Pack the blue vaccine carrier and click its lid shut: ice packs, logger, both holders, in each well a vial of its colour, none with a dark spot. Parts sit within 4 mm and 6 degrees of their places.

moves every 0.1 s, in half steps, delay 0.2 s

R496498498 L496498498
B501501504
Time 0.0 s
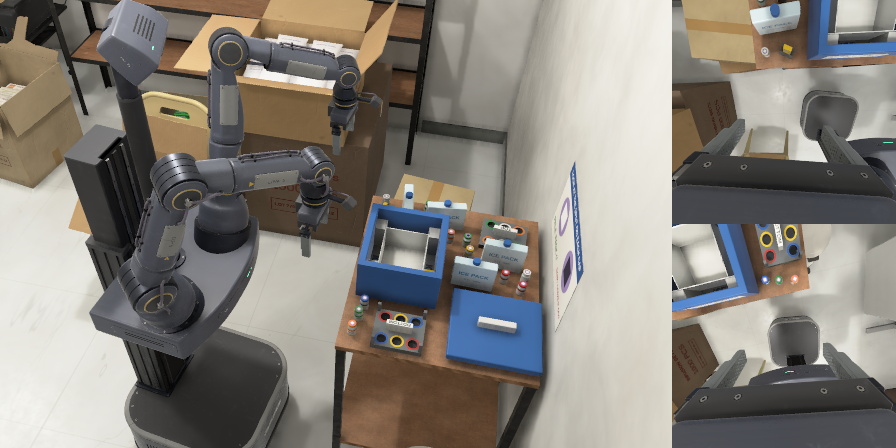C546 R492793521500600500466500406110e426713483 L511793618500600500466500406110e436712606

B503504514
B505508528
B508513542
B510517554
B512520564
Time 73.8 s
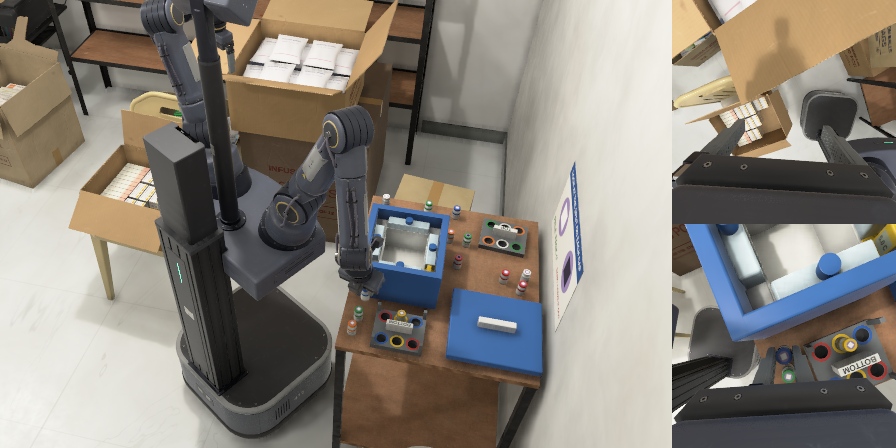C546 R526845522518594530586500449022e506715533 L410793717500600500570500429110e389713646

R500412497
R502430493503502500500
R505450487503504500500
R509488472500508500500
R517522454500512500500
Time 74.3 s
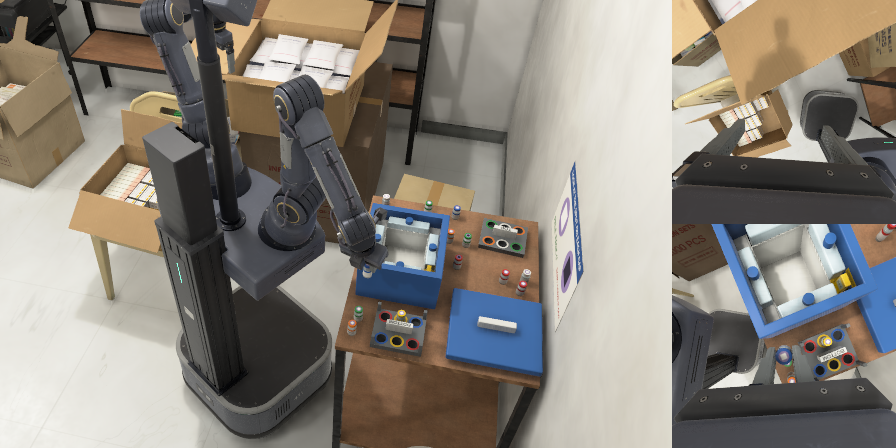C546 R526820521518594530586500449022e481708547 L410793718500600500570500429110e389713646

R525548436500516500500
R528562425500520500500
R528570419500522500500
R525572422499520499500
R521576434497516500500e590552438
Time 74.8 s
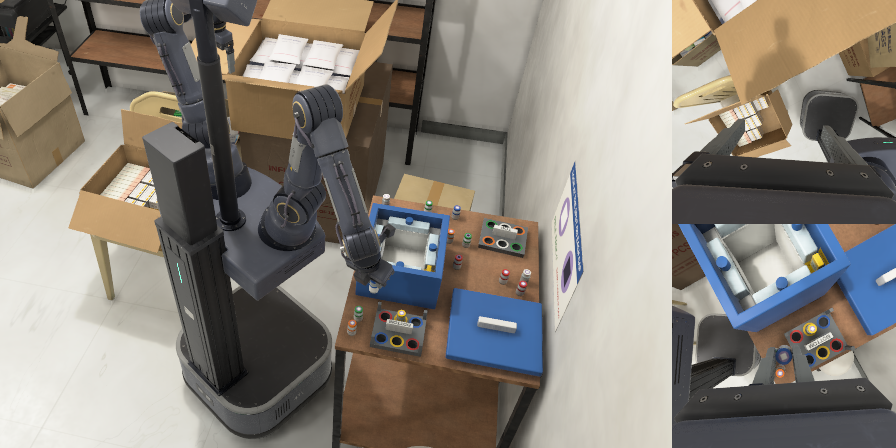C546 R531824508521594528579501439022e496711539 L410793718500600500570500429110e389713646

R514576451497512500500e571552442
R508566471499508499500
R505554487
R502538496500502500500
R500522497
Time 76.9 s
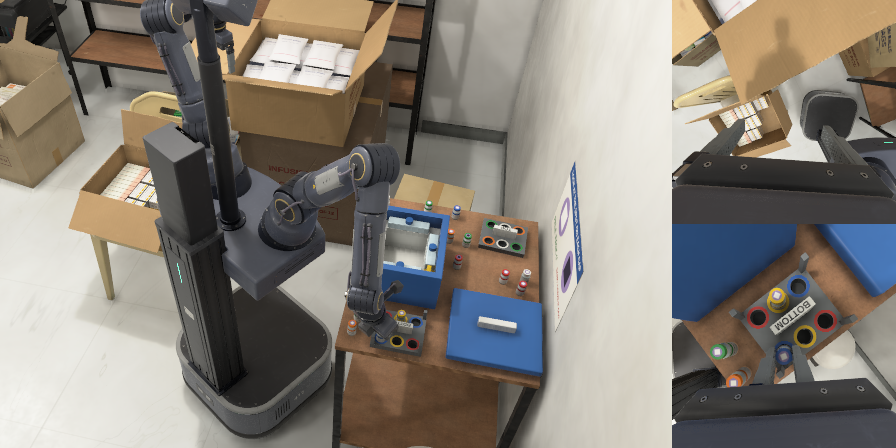C546 R536854493525594524570499429022e524730518 L410793717500600500570500429110e389712646

R499504501500500500507
hold
hold
hold
hold
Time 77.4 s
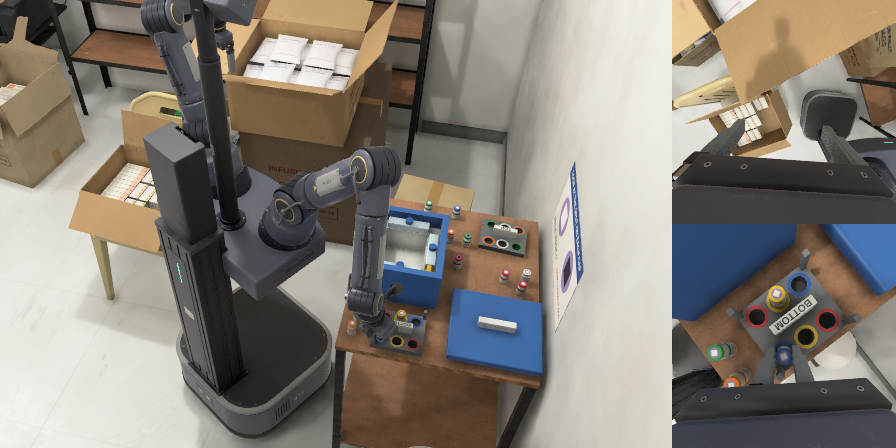C546 R536855493525594524570499429028e524732517 L410793717500600500570500429110e389712646

hold
hold
R499476499
R500452500
R501430501
R507420504500498500506
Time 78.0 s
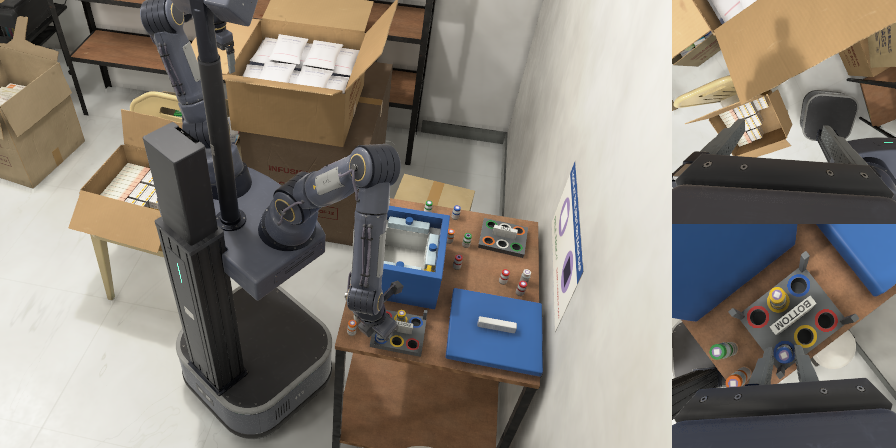C546 R536854493525594524570500429029e524731518 L410793717500600500570500429110e389712646

R531422518497494500500
R554432532493488501500
R573442544490482501500
R583448545489480502500
R586452548490480504500
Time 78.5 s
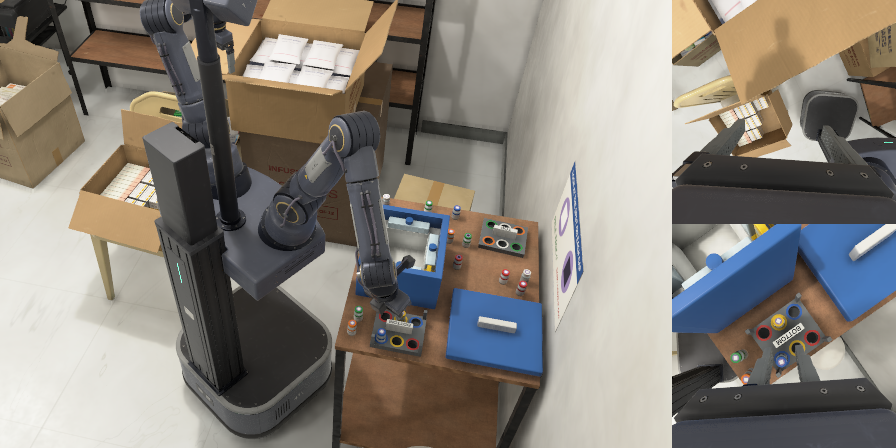C546 R544834498523595522575497433036e513719530 L410793717500600500570500429110e389712646

R586454548490480504500
R587460550490480501500
R590466553490478501500
R592476554490478504500
R593486553490478504500
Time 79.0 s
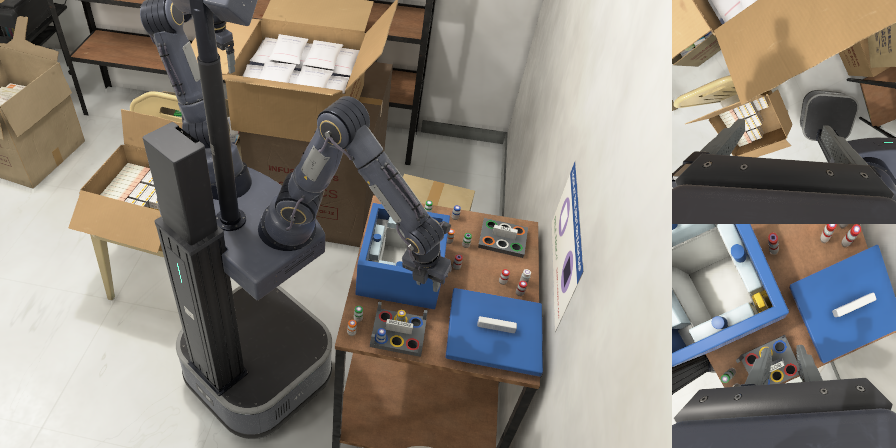C546 R567822510517597516586493449035e507715535 L410793717500600500570500429110e389712646

R593496553490478504500
R593506553490478504500
R593520553490478504500
R590534550491478505500
R586542548493478504500
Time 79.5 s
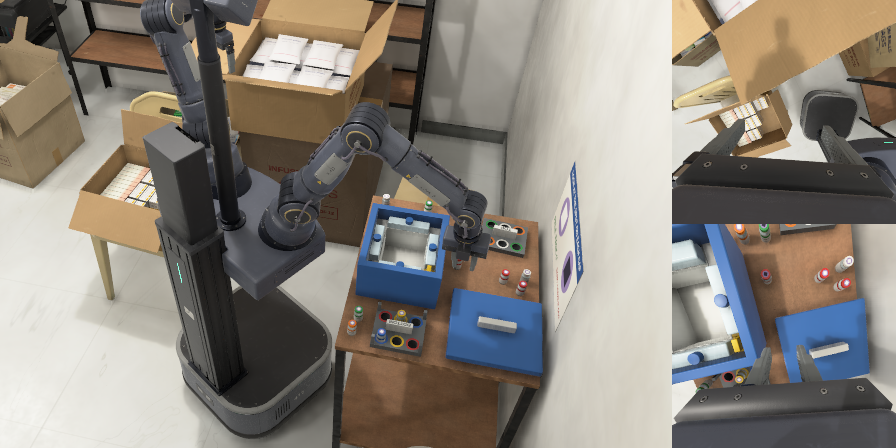C546 R591821524510599510594494468035e519720536 L410793717500600500570500429110e389712646

R587544550493478504500
R586542548491478505500
R585540550491478505500
R578540545493480504500
R569542539494482503500
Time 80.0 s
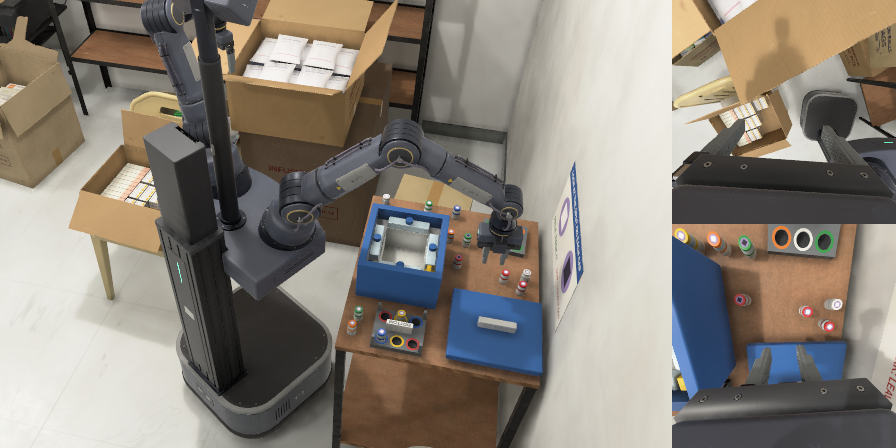C546 R612831536504600505599497485035e541735542 L410793718500600500570500429110e389712646

R549546526497488503500
R528546515499494501500
R510534505
R501522501
R499510499
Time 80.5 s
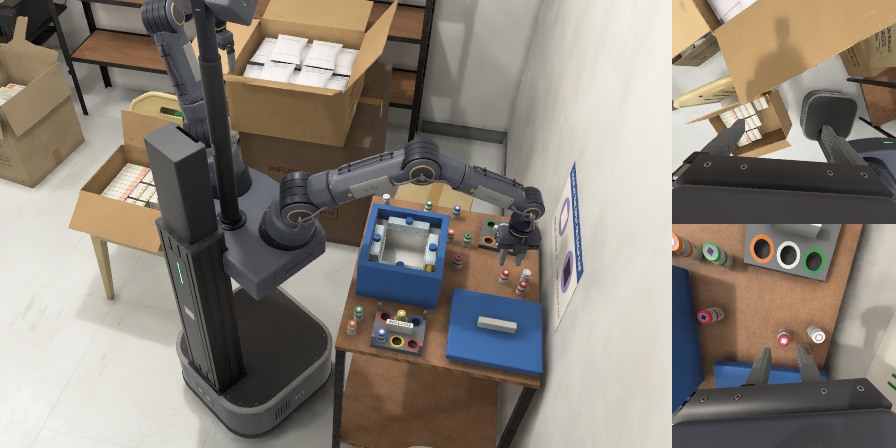C546 R628843545499600500600501499035e555753548 L411793717500600500570500429110e389712646

hold
hold
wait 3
R497496500
hold
hold
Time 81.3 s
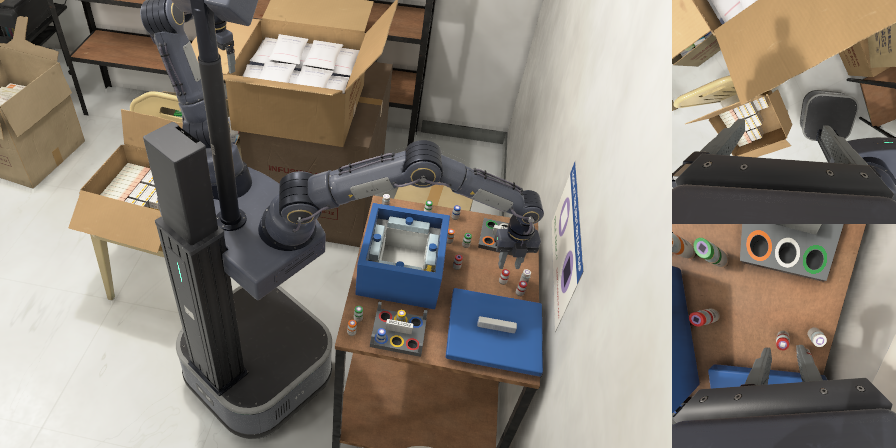C546 R628846545500600500600500499035e556755548 L410793718500600500570500429110e389712646

hold
R497514500499498499500
R496528501
R496538501
R497538500
R499536499
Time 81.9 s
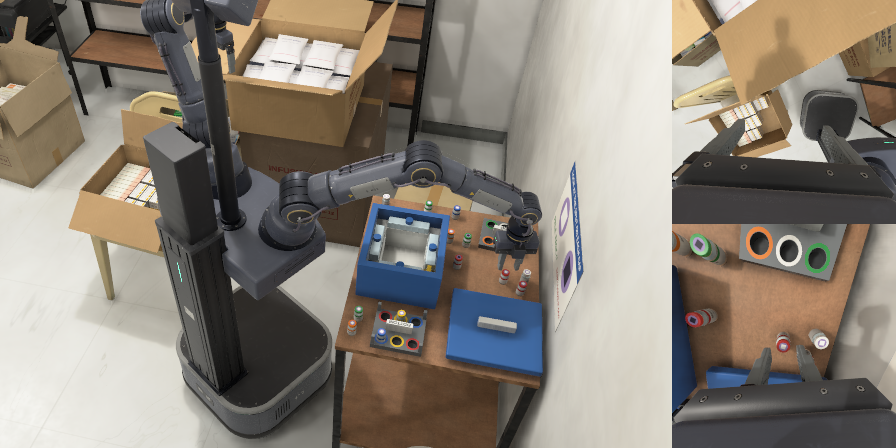C546 R628849545500600500600500500035e557756549 L410793718500600500570500429110e389712646

R499528499
R499514499
hold
hold
R499498499500500500480
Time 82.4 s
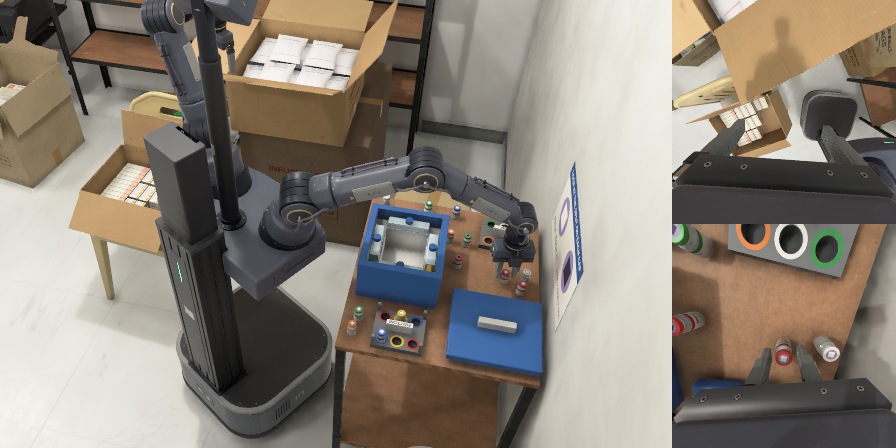C546 R628857545500600500600500500035e559760549 L410793718500600500570500429110e389712646

hold
hold
R497496500
hold
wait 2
R499498499500500500492
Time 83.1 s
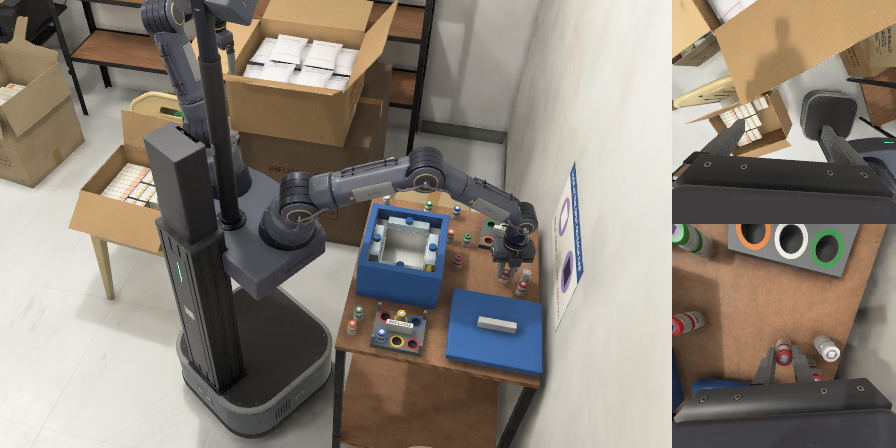C546 R628857545500600500600500500022e559760549 L410793718500600500570500429110e389712646

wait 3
R496478498
R490456495
R474436481
R456430464
R437436450
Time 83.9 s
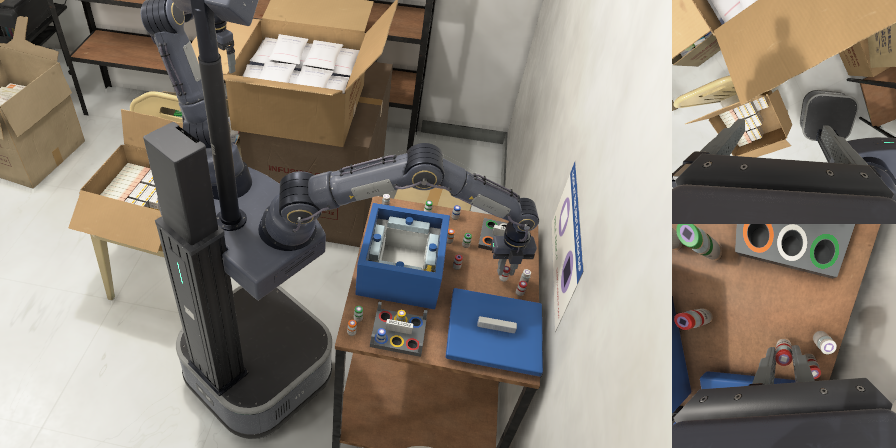C546 R627853544500600500600500500022e557757548 L411793718500600500570500429110e389712646

R427450442
R419460436
R416464433
R417466435
R419466436
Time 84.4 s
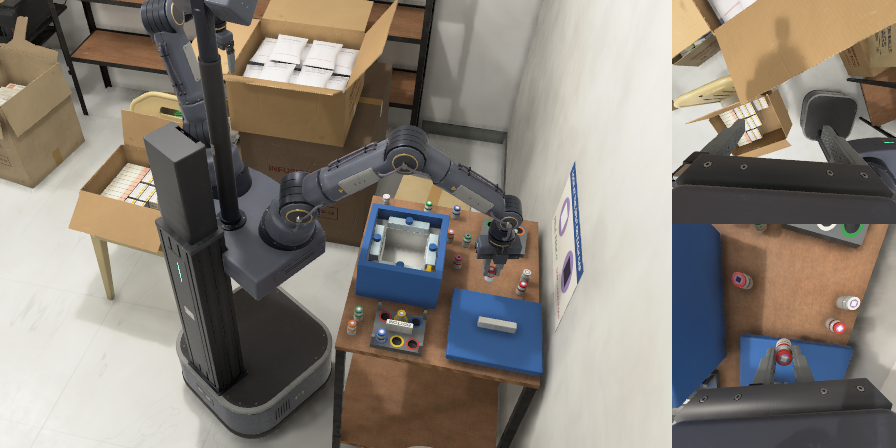C546 R609837530501600500600499500022e544739541 L410793717500600500570500429110e389712646

R416466433
R416470433
R415484432
R416502431
R417514432
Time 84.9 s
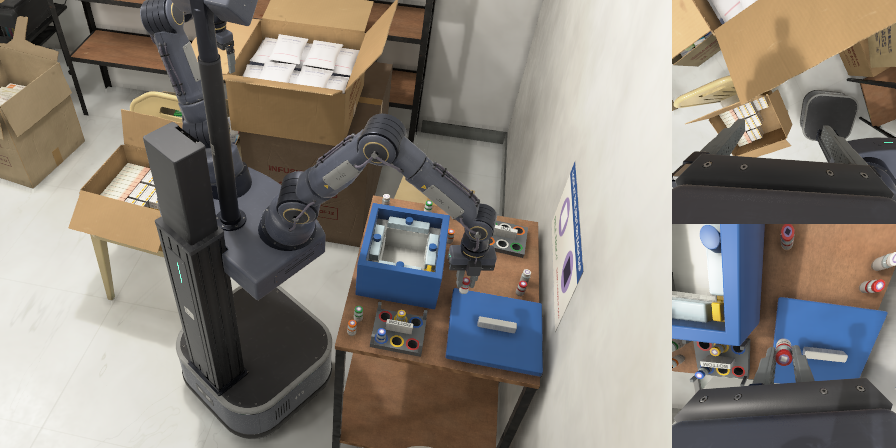C546 R590830515501600500600499500022e529726535 L410793718500600500570500429110e389712646

R417520432
R416526433
R419532436
R428542444
R444550454
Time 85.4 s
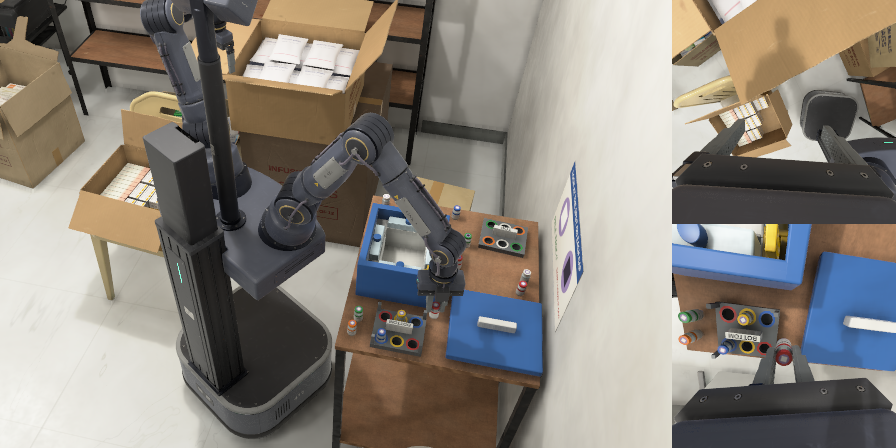C546 R566835496500600500600500500022e520722530 L410793717500600500570500429110e389712646

R466554472
R482550487
R493536496
R497522500
R500510500
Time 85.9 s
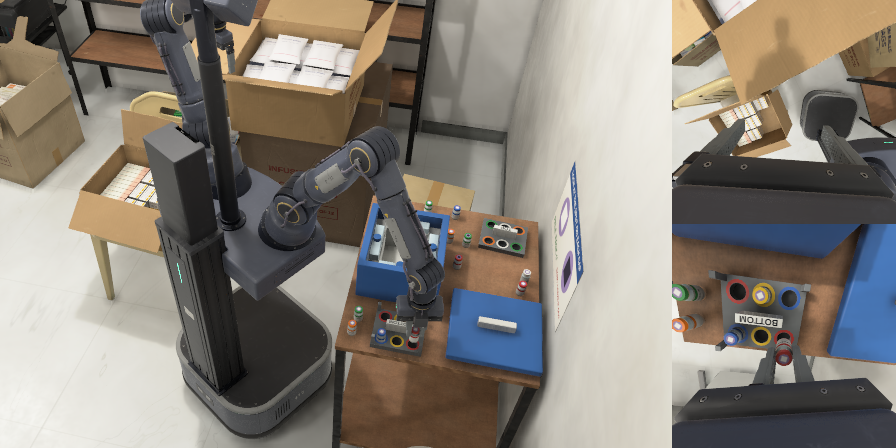C546 R556847488500600500600500500022e523727525 L410793717500600500570500429110e389712646

R500504500
R500500500
hold
hold
hold
hold
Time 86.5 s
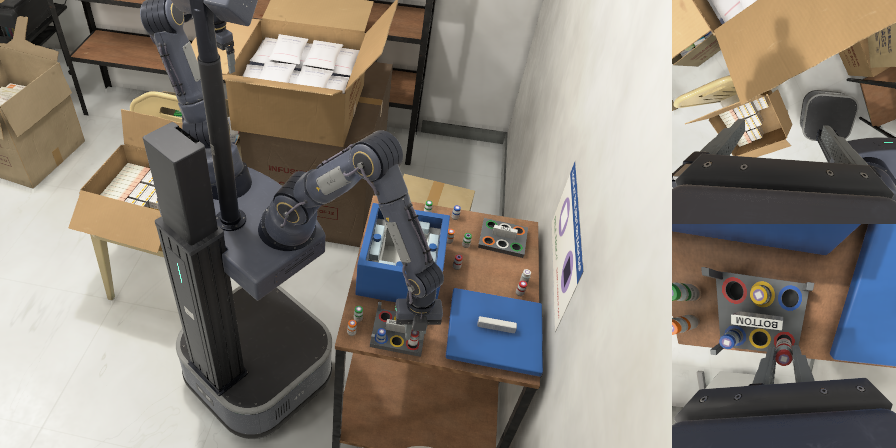C546 R556850488500600500600500500022e525728523 L410793717500600500570500429110e389712646

R500500500
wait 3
R499500501
R499506501500502500500
R500510500
R500510500
R499510499
R497510500
R497512500
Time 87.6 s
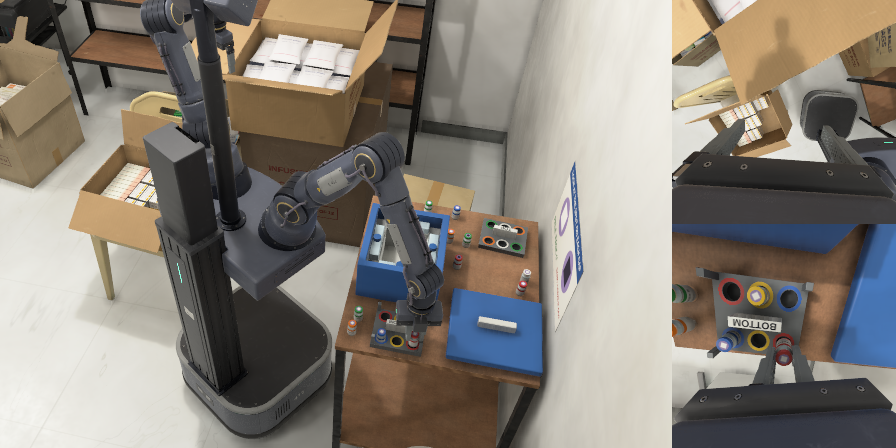C546 R556852488500600500600500499022e526729523 L410793717500600500570500429110e389712646

R500510500
R500510500
R499510499
R497508500500500500510
R497504500500500500507
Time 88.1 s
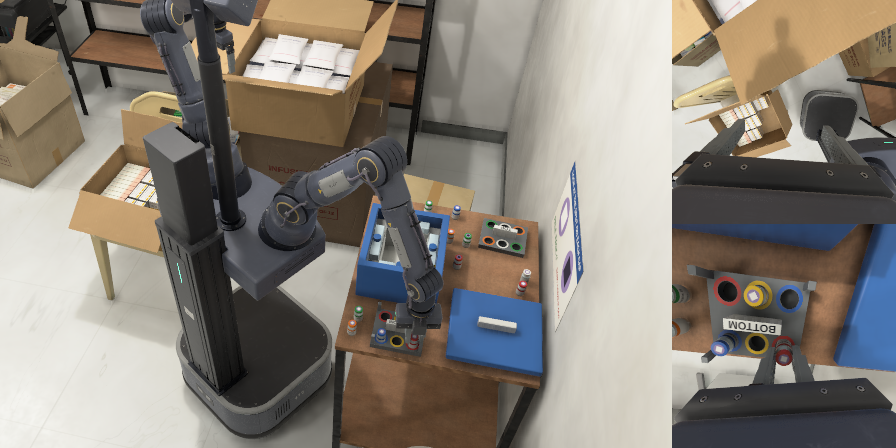C546 R556855488500600500600500499022e528731522 L410793717500600500570500429110e389712646

hold
R500498500
hold
hold
hold
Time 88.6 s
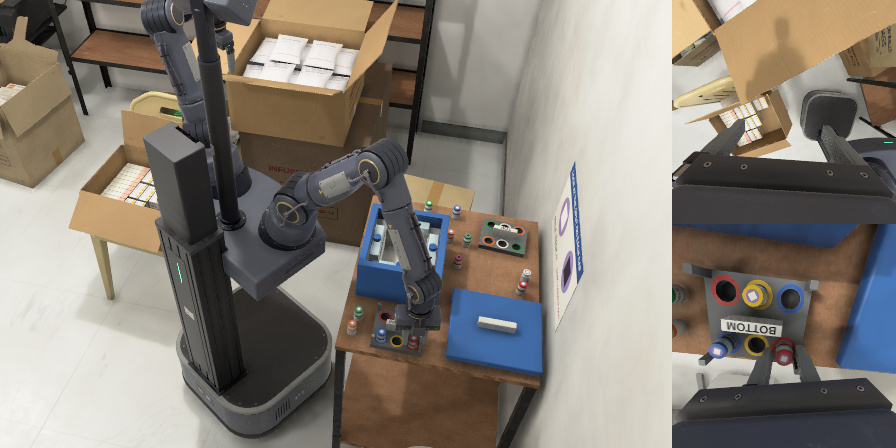C546 R556856488500600500600500499032e528732521 L410793717500600500570500429110e389712646

hold
R497476500
R499452501
R500430506
R504418516500504500506
R513418540500510500500
